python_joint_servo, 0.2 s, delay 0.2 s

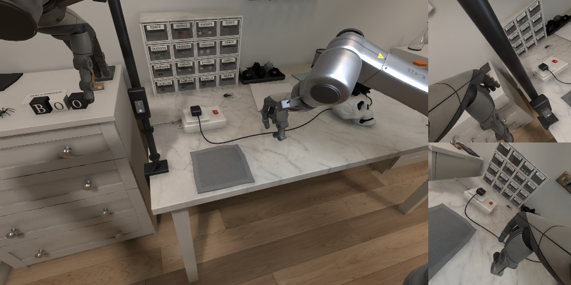R joints 43 79 -22 121 -112 80 -134, 541 -303 93, 4 1 -100, 100 5 4, 15, tips 16 27 122, 18 69 124, 7 47 80, -11 43 72. L joints 98 58 -60 123 79 -96 85, 587 99 267, 0 0 -100, -100 0 0, 104, tips 9 10 133, 25 -112 135, 6 -113 135, -11 -113 131. Torso joints 491. Camera 136 -24 449, 73 -20 -65, -27 -96 0
right.servo_j([0.753, 1.380, -0.387, 2.118, -1.957, 1.400, -2.341])
right.gripper.move(0.015)
right.move_thumb(0.016, 0.027, 0.122)
right.move_index(0.018, 0.069, 0.124)
right.move_middle(0.007, 0.047, 0.080)
right.move_ring(-0.011, 0.043, 0.072)
left.servo_j([1.706, 1.016, -1.047, 2.152, 1.374, -1.679, 1.485])
left.gripper.move(0.104)
left.move_thumb(0.009, 0.010, 0.133)
left.move_index(0.025, -0.112, 0.135)
left.move_middle(0.006, -0.113, 0.135)
left.move_ring(-0.011, -0.113, 0.131)
torso.move(0.491)

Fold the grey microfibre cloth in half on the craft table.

right.servo_j([0.987, 1.109, -0.573, 2.050, -2.095, 1.642, -2.161])
right.gripper.move(0.009)
right.move_thumb(0.016, 0.031, 0.122)
right.move_index(0.019, 0.067, 0.123)
right.move_middle(0.006, 0.047, 0.081)
left.servo_j([1.706, 1.016, -1.046, 2.154, 1.376, -1.679, 1.487])
